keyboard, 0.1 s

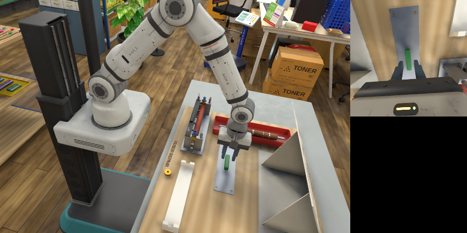R 256 675 610, 1 100 0, -97 1 24, 29. Base. Camera 733, 5 63 78, 100 -7 0

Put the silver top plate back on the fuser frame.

> f8
